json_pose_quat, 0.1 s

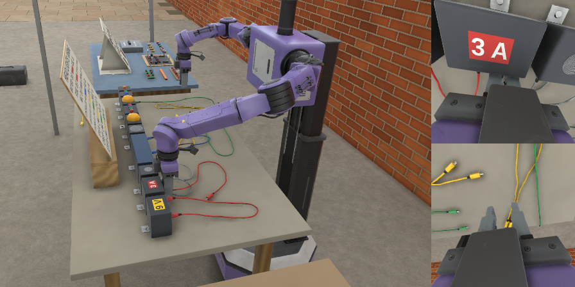R 377 -340 947, 1 1 -100, 2 -100 -1, 30. L 578 367 844, 2 0 -100, 2 -100 0, 11. Base. Camera 746 1379 1569, -27 -84 -47, -96 28 5
{"right": {"position": [0.377, -0.340, 0.947], "rotation": [0.003, -1.000, -0.012, -0.005], "gripper": 0.030}, "left": {"position": [0.578, 0.367, 0.844], "rotation": [0.002, 1.000, 0.009, 0.009], "gripper": 0.011}, "base": [0.000, 0.000, 0.000]}

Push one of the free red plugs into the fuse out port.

{"right": {"position": [0.380, -0.339, 0.946], "rotation": [0.003, -1.000, -0.012, -0.003]}, "left": {"position": [0.587, 0.368, 0.843], "rotation": [0.001, 1.000, 0.011, 0.017], "gripper": 0.000}, "base": [0.000, 0.000, -0.001]}
